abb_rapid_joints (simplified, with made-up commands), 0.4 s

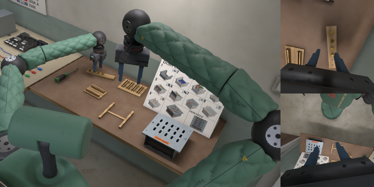R joints 150 31 -96 112 -34 95 -128, 430 -2 482, 0 -1 -100, -47 88 0, 54. L joints 95 56 -88 78 92 -96 -66, 884 520 71, -1 -1 -100, 100 4 -1, 46. Torso joints 503. Base. Camera -243 -410 1034, 70 37 -61, 55 -82 13
T_ROB_R: MoveAbsJ [150.0,31.0,-96.2,111.5,-33.6,95.3,-127.8], v10, fine, tool0;
T_ROB_R: g_MoveTo 54.2;
T_ROB_L: MoveAbsJ [94.7,55.9,-87.9,77.7,91.6,-96.3,-66.0], v10, fine, tool0;
T_ROB_L: g_MoveTo 46.5;
Set_torso [502.5];
Set_base [0.0,0.0,0.0];

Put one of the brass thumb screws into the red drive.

T_ROB_R: MoveAbsJ [150.1,30.8,-96.1,111.5,-33.5,95.2,-127.7], v10, fine, tool0;
T_ROB_L: MoveAbsJ [93.7,52.0,-87.4,74.3,90.3,-95.6,-48.2], v150, fine, tool0;
